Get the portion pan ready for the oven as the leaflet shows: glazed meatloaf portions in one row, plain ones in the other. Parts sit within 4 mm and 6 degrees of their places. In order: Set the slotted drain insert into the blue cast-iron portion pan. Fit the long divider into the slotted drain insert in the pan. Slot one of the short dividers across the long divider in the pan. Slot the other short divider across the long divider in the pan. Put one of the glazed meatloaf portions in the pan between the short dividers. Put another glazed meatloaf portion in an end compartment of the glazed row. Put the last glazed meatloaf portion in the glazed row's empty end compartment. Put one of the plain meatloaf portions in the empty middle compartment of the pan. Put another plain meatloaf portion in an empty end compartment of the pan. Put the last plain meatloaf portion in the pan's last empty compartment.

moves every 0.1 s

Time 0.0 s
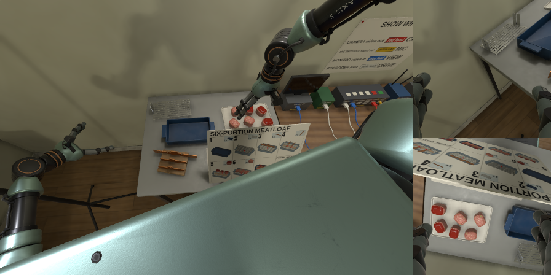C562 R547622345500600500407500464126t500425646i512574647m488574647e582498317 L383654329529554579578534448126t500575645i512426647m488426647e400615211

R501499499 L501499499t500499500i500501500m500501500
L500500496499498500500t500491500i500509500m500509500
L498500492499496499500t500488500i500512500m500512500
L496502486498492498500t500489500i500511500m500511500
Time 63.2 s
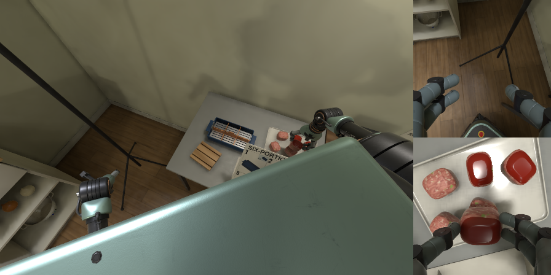C562 R620691343502600500581498442050t500464645i512530646m488532646e623590276 L394678287458587527556500583060t500539645i512463647m488462647e444626195

hold
R499499499500500501500
hold
hold
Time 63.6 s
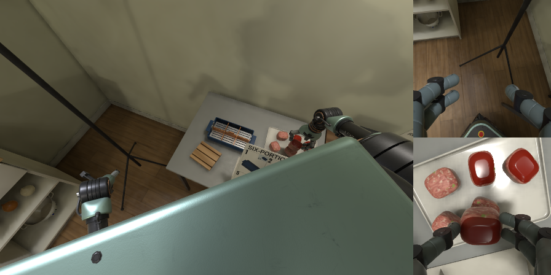C562 R619691343501600500581499442050t500464645i512530646m488532646e622590276 L394678287458587527556500583060t500539645i512463647m488462647e444626195

B500500501
B498499508
B494496520
B489493534
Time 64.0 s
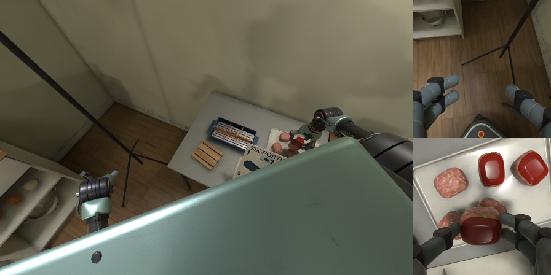C562 R620691343501600499581499442050t500464645i512530646m488532646e623590274 L394678286459587527555500583060t500539645i512463647m488462647e444626196

B485490546
B481488557
R501498498 B479486565
R500498499 B478485571
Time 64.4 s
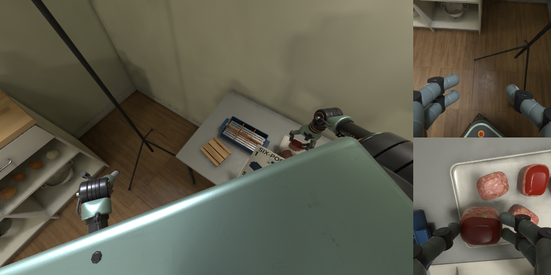C562 R620691343501600500581499442050t500464645i512530646m488532646e623590274 L394678287458587528556500583060t500539645i512463647m488462647e442626198

B478485572
B478485572
B479486567
B481487561
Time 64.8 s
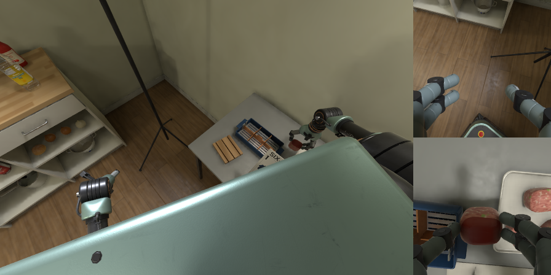C562 R620691343501600499581499442050t500464645i512530646m488532646e623590274 L394678287458587528556500583060t500539645i512463647m488462647e442626198

B484489552
B487491541
B491494528
B495497515
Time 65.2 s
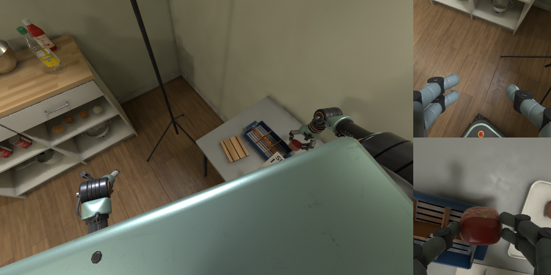C562 R619691343501600500581499442050t500464645i512530646m488532646e622590276 L394677287458587528556500583060t500539645i512463647m488462647e443626196

hold
hold
hold
hold
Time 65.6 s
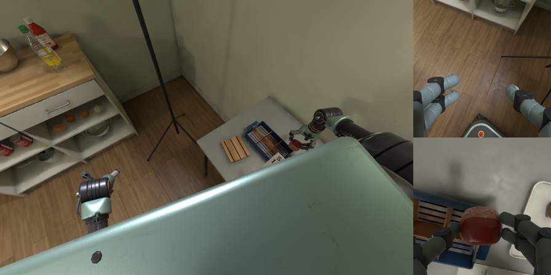C562 R620691343501600499581499442050t500464645i512530646m488532646e623590276 L394678287458587527556500583060t500539645i512463647m488462647e444626195

hold
hold
hold
hold
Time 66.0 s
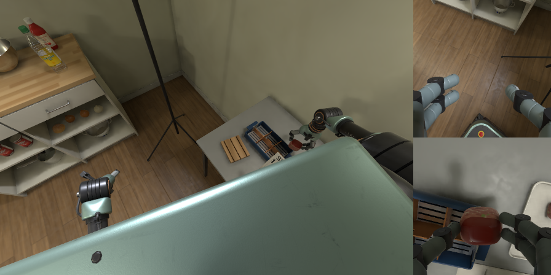C562 R620691343501600500581499442050t500464645i512530646m488532646e622590276 L394678287458587527556500583060t500539645i512463647m488462647e444626195

R490498505500503500500
R480497513500506500500
R469496521500509500500
R462495526500511499500
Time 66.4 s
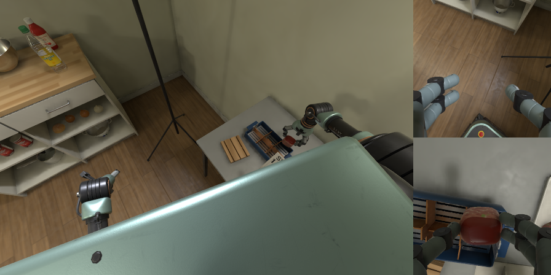C562 R610690350500600499575499434050t500464645i512530646m488532646e617596278 L394678287458587527556500583060t500539645i512463647m488462647e444626195

R458495527500512499500
R460497525500512500500
R473505516500508500500
R489512505
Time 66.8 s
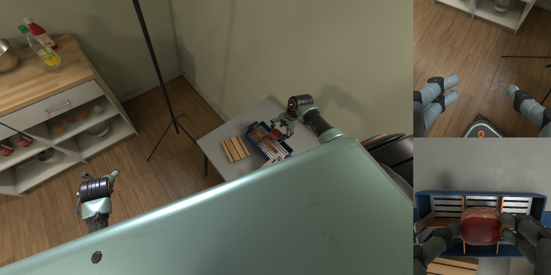C562 R596692359501600498565498424050t500464645i512530646m488532646e605608284 L394678287458587527555500583060t500539645i512463647m488462647e444626195

R498509499
R500502499501500500500
Rt500505499m500496500
hold
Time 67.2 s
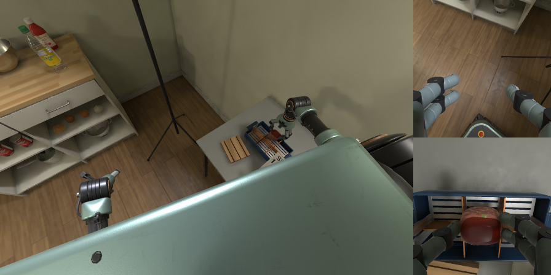C562 R596694359501600499565499424050t500464645i512530646m488532647e602609285 L394678287458587527556500583060t500539645i512463647m488462647e444626195

R499500499
R500506497
R501512496
R501516496
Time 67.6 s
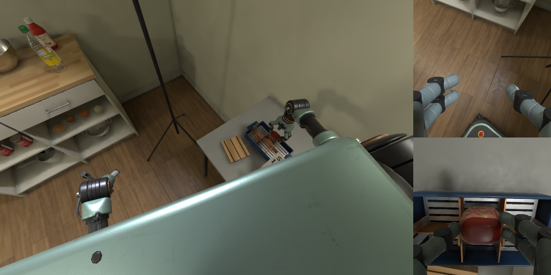C562 R597698358501600499565498424050t500464645i512530646m488532647e601610285 L394678287458587527556500583060t500539645i512463647m488462647e444626195

R500518498
R500516499501500500500
R500512499
R499506499
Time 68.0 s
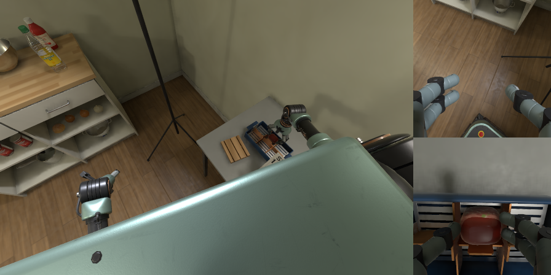C562 R596705358501600500565499424050t500464645i512530646m488532647e597613286 L394678287458587527556500583060t500539645i512463647m488462647e444626195

hold
hold
hold
hold
R500499498
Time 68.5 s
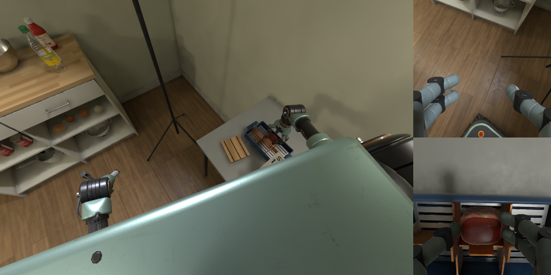C562 R596705358501600500565499424050t500464645i512530646m488532647e597613286 L394678287458587527556500583060t500539645i512463647m488462647e444626195

hold
hold
R500500499
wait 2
R500499499t500502500i500499500m500497500
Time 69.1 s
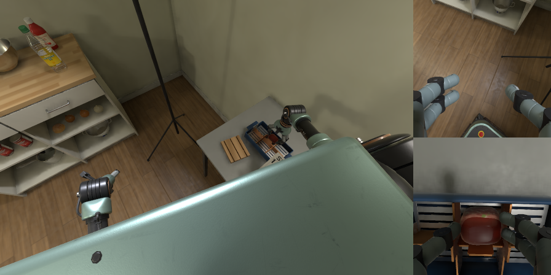C562 R597705358501600500565500424050t500464645i512530646m488532647e597613286 L394678287458587527556500583060t500539645i512463647m488462647e444626195

R500497499t500499500i500499500m500499500
R500491499t500498500i500502500m500502500
R500485499t500498500i500503500
R500483499t500499500i500505500m500504500
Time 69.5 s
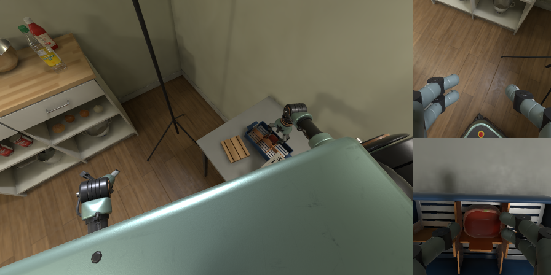C562 R597702358501600500565499424053t500463645i512531647m488533647e599612285 L394678287458587527556500583060t500539645i512463647m488462647e444626195

R499486498t500501500
R500491499i500503500
R500496499
hold
